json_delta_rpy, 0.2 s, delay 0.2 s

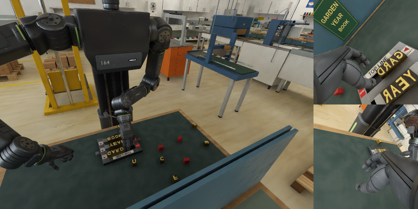R 250 -305 928, 0 0 -100, -61 79 0, 37, tips 12 15 104, 20 65 106, 6 64 105, -8 34 55, -18 33 50. L 256 -46 918, 2 1 -100, -99 11 -2, 34, tips 13 -15 104, 20 -62 105, 6 -62 105, -8 -35 50, -18 -34 45. Base. Camera 751 -171 1474, -73 42 -54, 46 88 5

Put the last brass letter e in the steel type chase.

{"right": {"position": {"x": 0.2, "y": 0.4, "z": 0.1}}, "left": {"position": {"x": 16.5, "y": 49.7, "z": 0.2}, "rotation": {"roll": -0.2, "pitch": 0.4, "yaw": -13.3}, "grip": 0.47}}
